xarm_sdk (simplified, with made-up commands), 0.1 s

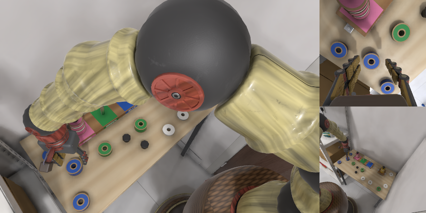R 420 462 73, -1 -1 -100, -43 -90 1, 68. Base. Camera 113 351 793, 48 -30 -82, -37 -92 12
arm.set_servo_cartesian([420.4, 461.6, 73.1, 179.3, 0.2, -25.7])
arm.set_gripper_position(436)
base.move(0.0, 0.0, 0.0)

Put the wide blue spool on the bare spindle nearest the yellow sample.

arm.set_servo_cartesian([419.1, 462.1, 61.5, 179.7, 0.4, -13.3])
base.move(0.1, 0.0, 0.0)
